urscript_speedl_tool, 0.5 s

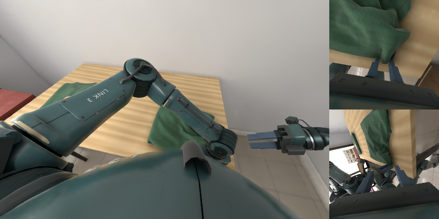R 330 392 172, -81 57 17, 55 82 -12, 59. L 174 510 134, 2 100 0, 98 -2 -19, 27. Base. Head 12 50. Camera 530, 0 77 64, 100 0 0

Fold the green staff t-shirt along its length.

speedl(in_tool([0.000, 0.000, 0.000, 0.00, 0.00, 0.00]), a=5) # right
rq_move(119) # right
speedl(in_tool([0.001, -0.001, 0.010, 0.00, 0.00, 0.00]), a=5) # left
rq_move(192) # left
set_base([0.000, 0.000, 0.000])
set_head([0.00, 0.00])
